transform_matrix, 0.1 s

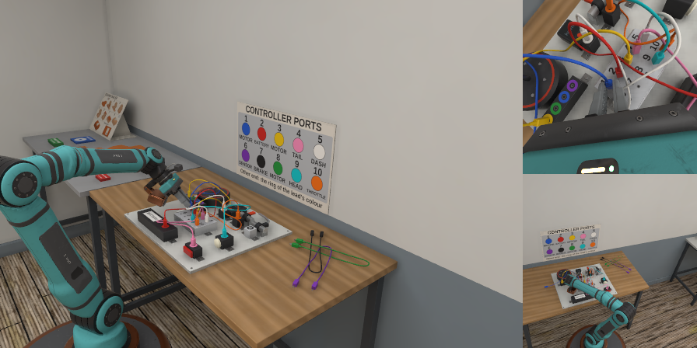R 456 -26 80, 39 -53 -75, -81 -59 0, 12. Base. Camera -463 -1189 725, 72 61 -33, 66 -75 3
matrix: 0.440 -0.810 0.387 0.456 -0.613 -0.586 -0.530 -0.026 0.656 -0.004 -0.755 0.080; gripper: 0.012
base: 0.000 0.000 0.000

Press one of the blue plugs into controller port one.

matrix: 0.441 -0.810 0.387 0.456 -0.615 -0.587 -0.527 -0.025 0.654 -0.006 -0.757 0.075; gripper: 0.000
